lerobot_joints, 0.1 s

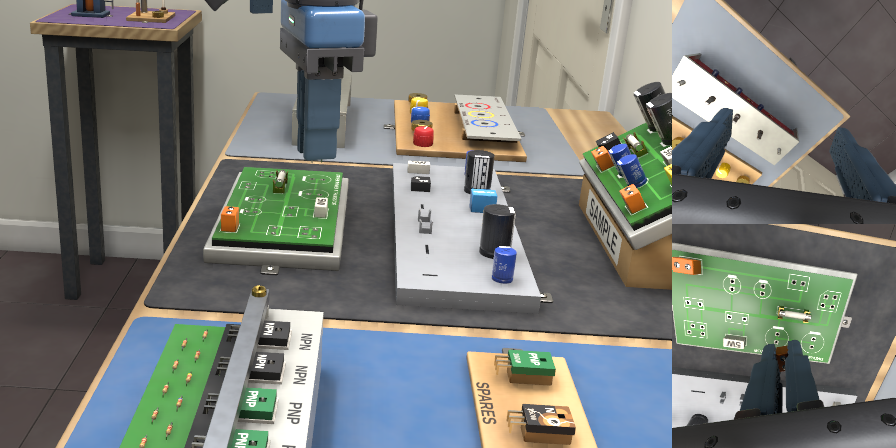R joints -2 4 99 0 -103 13, 459 -203 67, 0 0 -100, 19 98 0, 11. L joints -11 23 84 0 -107 11, 561 119 129, 0 0 -100, 0 100 0, 94. Torso joints 802. Base. Camera 120 -878 298, 44 82 -38, 89 -46 4
{"right_j1.pos": -1.9, "right_j2.pos": 3.7, "right_j3.pos": 99.4, "right_j4.pos": 0.0, "right_j5.pos": -102.8, "right_j6.pos": 12.6, "right_grip.pos": 11, "left_j1.pos": -11.4, "left_j2.pos": 23.1, "left_j3.pos": 83.9, "left_j4.pos": 0.0, "left_j5.pos": -107.0, "left_j6.pos": 11.4, "left_grip.pos": 100, "t1.pos": 802.2, "forward.pos": 0.0, "left.pos": 0.0, "turn_left.pos": 0.0}

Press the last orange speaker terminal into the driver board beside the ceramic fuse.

{"right_j1.pos": -3.9, "right_j2.pos": 1.0, "right_j3.pos": 102.5, "right_j4.pos": 0.1, "right_j5.pos": -103.5, "right_j6.pos": -11.6, "right_grip.pos": 0, "left_j1.pos": -11.4, "left_j2.pos": 23.1, "left_j3.pos": 83.9, "left_j4.pos": 0.0, "left_j5.pos": -107.0, "left_j6.pos": 11.4, "left_grip.pos": 100, "t1.pos": 802.2, "forward.pos": 0.1, "left.pos": 0.1, "turn_left.pos": 0.0}
